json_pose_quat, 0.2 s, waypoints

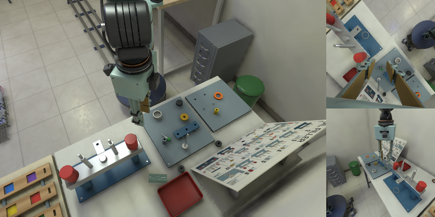R 786 -297 202, 0 -1 -100, -67 74 -1, 47. Base. Camera 1126 -412 764, -48 28 -83, 51 86 0
{"arm": {"position": [0.786, -0.297, 0.202], "rotation": [0.000, 0.360, -0.933, 0.005], "gripper": 0.047}, "base": [0.000, 0.000, 0.000]}

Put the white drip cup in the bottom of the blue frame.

{"arm": {"position": [0.776, -0.283, 0.191], "rotation": [0.000, 0.432, -0.902, -0.001]}}
